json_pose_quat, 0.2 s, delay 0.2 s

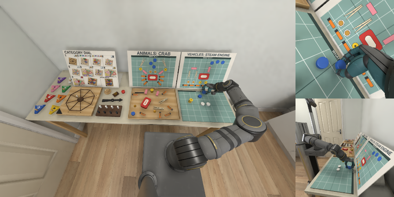R 540 -298 41, 0 0 -100, 96 29 0, 24, tips 13 21 104, 18 59 105, 4 57 105. Base. Camera 10 161 700, 56 2 -83, 4 -100 0
{"arm": {"position": [0.540, -0.298, 0.041], "rotation": [0.000, 0.595, 0.804, 0.001], "gripper": 0.024, "thumb": [0.013, 0.021, 0.104], "index": [0.018, 0.059, 0.105], "middle": [0.004, 0.057, 0.105]}, "base": [0.000, 0.000, 0.000]}

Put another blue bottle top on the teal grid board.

{"arm": {"position": [0.540, -0.298, 0.027], "gripper": 0.009, "thumb": [0.014, 0.030, 0.103], "index": [0.018, 0.051, 0.104], "middle": [0.004, 0.054, 0.104]}}
